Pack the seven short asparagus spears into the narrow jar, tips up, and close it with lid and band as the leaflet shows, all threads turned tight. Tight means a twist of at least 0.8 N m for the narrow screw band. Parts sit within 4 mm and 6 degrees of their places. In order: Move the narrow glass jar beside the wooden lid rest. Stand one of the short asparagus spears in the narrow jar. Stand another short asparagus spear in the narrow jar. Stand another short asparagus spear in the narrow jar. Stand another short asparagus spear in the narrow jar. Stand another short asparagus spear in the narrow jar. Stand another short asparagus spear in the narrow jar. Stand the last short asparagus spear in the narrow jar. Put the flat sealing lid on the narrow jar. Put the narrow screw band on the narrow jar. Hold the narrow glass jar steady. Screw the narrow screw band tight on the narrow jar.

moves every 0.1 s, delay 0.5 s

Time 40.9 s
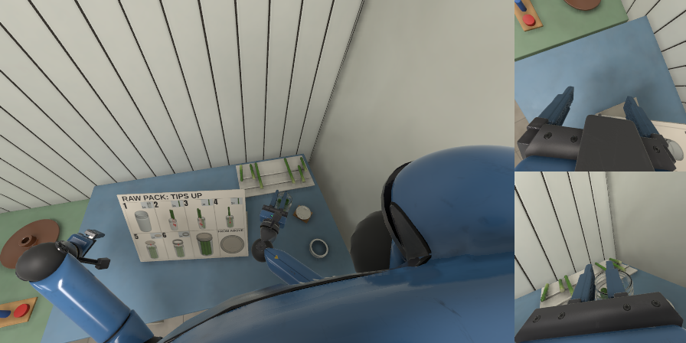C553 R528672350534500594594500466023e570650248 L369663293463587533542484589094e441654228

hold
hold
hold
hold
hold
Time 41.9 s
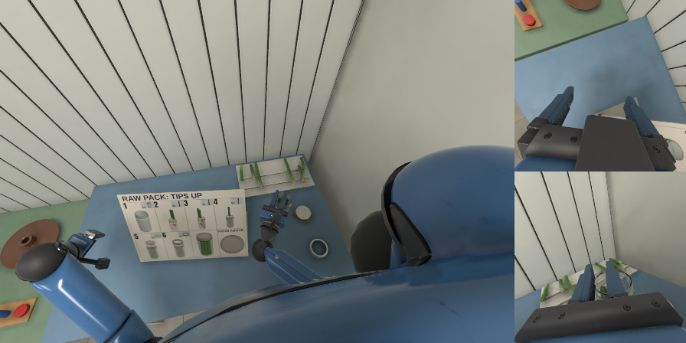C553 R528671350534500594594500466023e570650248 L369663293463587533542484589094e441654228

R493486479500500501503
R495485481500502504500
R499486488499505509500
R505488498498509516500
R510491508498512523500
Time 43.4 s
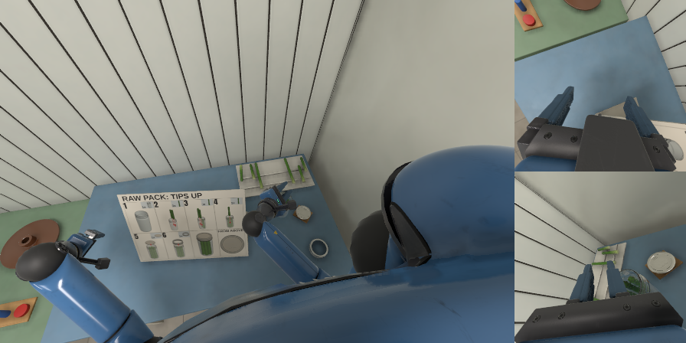C553 R533662352552543574541564435026e558653255 L369663293463587533542484589094e441654228

R475516522497516532500
R470519523495517531500
R467523522492518531500
R465526520489518530500
R465527518487518529500
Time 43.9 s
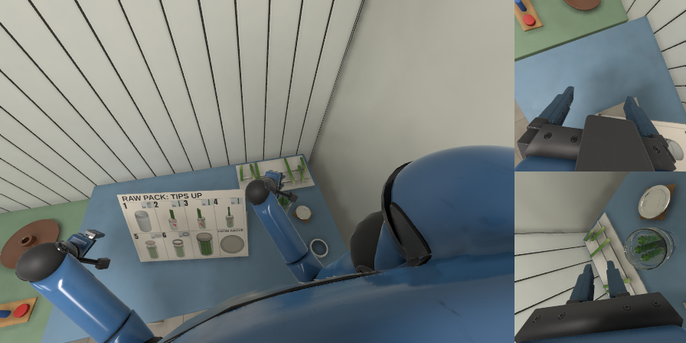C553 R527665362538569561480571432026e549655264 L369663293463587533542484589094e441654228

R466527515485519528500
R468525513483520527500
R470522512483520525500
R474518510483520524500
R479514509483519522500
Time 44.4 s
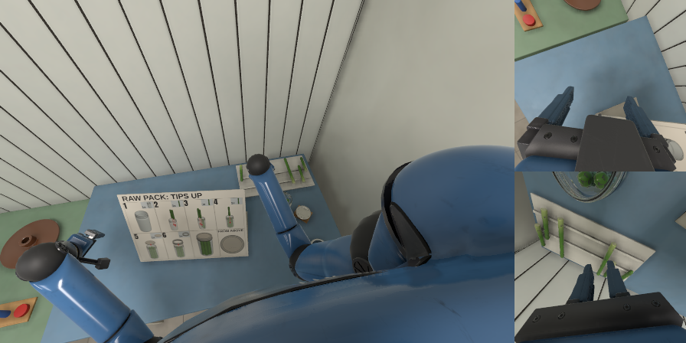C553 R509678374508591541425532442026e539653282 L369663293463587533542484589094e441654228

R485508508487515517500
R491504506491511512500
R496502503495506506500
R499501500499502502500
hold
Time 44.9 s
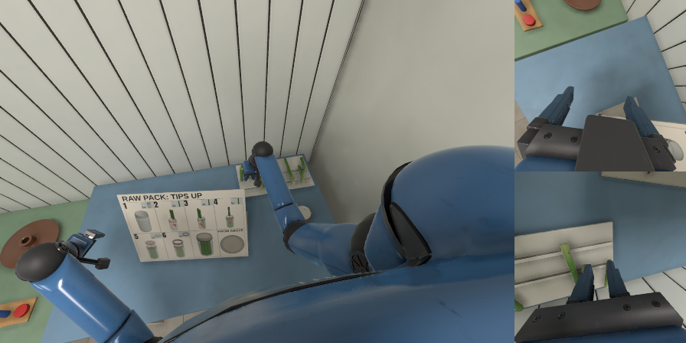C553 R493690381472595514406476476026e536648298 L369663293463587533542484589094e441654228

hold
hold
hold
R496508502
R492516503500501500500
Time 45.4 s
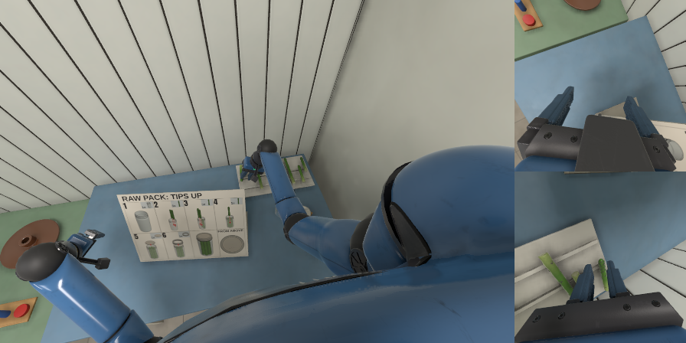C553 R489692383459591507409459493026e536646303 L369663293463587533542484589094e441654228

R491518503
R493516502
R494513501
R495510500
R497506500
hold
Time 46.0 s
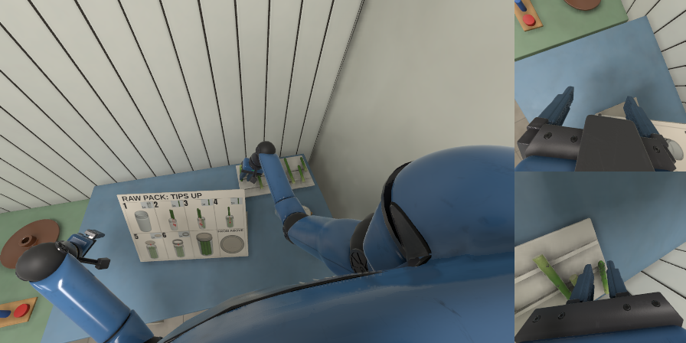C553 R487696384459591508409459494026e536645304 L369663293463587533542484589094e441654228

hold
R501499500500500500484
hold
R500500500
hold
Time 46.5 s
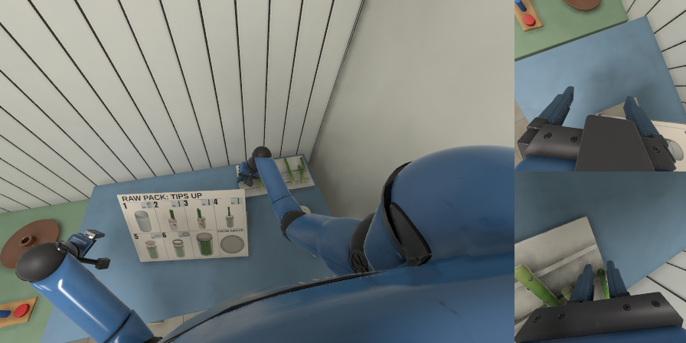C553 R484703385459591508409460494026e534644305 L369663293463587533542484589094e441654228

hold
hold
hold
R500499500500500500497
R500499500500500500497
R500500500500500500497
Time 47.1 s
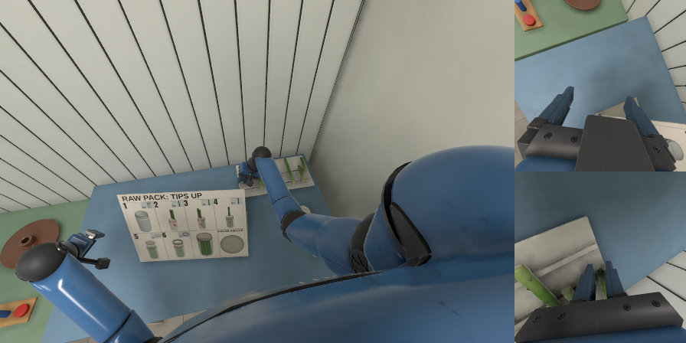C553 R484703385459591508409459494014e534644305 L369663293463587533542484589094e441654228

R500500499500500500497
R501498499500500500497
R503487499500500500497
R506476499500500500497
R509472496501498498497
R513473493502494496497
R519479488504488491497
R525486483507483486506
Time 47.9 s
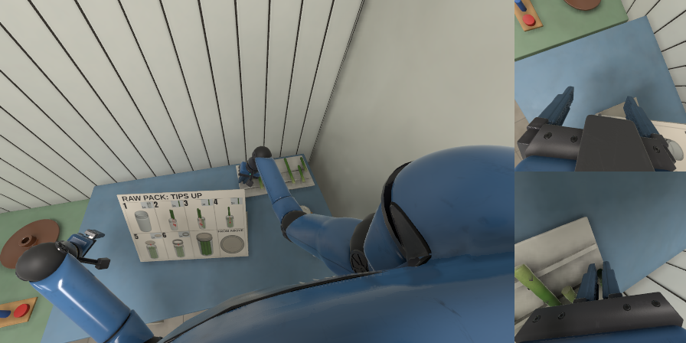C553 R485700385459591508409460494013e535645304 L369663293463587533542484589094e441654228

R530486481510479482500
R532482482513475479500
R531477484514474478500
R529474485514475478500
R526472487515476477500
